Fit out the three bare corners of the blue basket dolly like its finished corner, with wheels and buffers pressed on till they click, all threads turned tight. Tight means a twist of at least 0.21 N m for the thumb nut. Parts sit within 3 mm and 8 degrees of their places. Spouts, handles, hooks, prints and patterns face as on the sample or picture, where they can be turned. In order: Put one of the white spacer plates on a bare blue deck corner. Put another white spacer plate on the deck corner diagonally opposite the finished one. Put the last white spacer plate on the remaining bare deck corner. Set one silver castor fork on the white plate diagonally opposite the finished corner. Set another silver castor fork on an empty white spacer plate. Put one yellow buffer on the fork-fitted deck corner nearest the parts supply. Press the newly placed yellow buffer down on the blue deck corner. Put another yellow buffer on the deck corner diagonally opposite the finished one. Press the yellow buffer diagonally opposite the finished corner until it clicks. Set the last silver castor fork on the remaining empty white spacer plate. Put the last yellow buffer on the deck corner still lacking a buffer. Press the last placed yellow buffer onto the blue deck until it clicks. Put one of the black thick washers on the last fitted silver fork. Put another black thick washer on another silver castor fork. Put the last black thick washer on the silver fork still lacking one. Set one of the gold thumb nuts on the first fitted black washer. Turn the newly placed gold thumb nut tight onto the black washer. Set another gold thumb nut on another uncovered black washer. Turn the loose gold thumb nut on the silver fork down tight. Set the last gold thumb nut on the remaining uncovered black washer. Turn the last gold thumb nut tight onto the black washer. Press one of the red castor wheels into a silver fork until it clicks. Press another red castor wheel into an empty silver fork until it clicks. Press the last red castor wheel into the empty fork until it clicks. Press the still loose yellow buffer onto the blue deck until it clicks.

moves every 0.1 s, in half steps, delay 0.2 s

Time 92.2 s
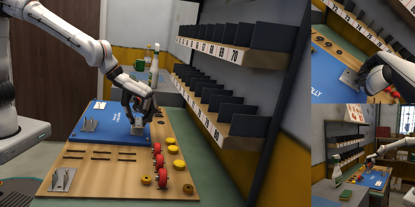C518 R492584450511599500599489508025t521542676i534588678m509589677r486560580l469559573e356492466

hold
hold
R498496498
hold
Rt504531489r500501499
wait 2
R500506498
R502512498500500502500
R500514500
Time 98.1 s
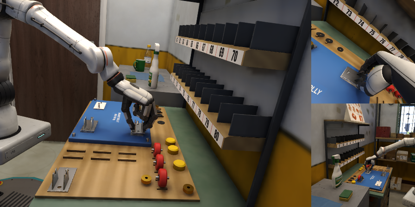C518 R493590450510599499599490508025t521543676i533588678m510589678r486561579l469559572e359492465

hold
R498504500500502500500
R498498498
R498496498500502500500
R498492500
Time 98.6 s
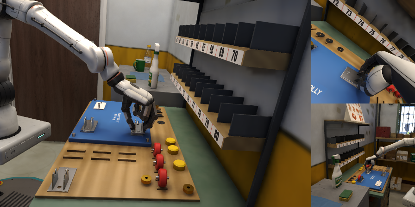C518 R493590450509600500599491508025t521543676i533588678m510589678r486561579l469559572e360493465

R498492500
R498492500500502500500
hold
hold
hold
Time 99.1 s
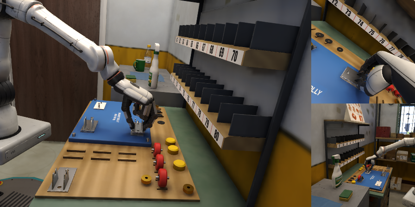C518 R493589450509600499599491506025t522542676i533588678m510589678r486561579l469559572e359492465

R498502500502504498500
R496508499503506496500
R496510499
R498508500
R498510500
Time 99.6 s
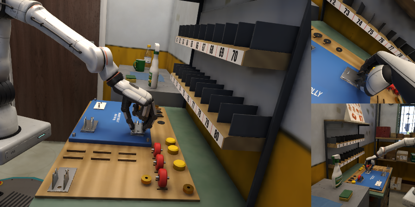C518 R493590450510599500599490504024t521543676i533588678m510589678r486561579l469559572e359492465

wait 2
R498504500
R498500500500498500500
R498496500
R498492500
R498492500502500500500
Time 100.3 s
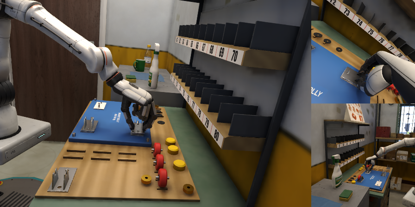C518 R493590450511599500599489504024t521543676i533588678m510589678r486561579l469559572e358492465

hold
hold
hold
R496500499500504500500
R496502499500506500500
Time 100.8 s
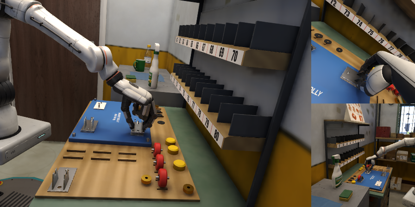C518 R493589450510599500599490505025t521543676i533588678m510589678r486561579l469559572e358492465

R496504499
R498506500
R498506500
hold
R498500500
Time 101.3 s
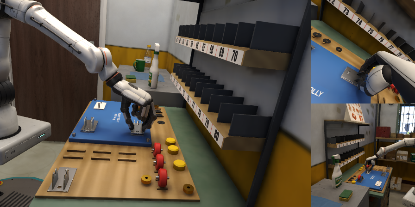C518 R492591450510599500599490502025t521543676i533588678m510589678r486561579l469559572e358492465

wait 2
Rt503516496i499493498m499493498
R498498500t500499500i500499500m500499500
Ri500501500m500501500
R498494500t500498500i500501500m500502500
R496482499t500499500i500502500
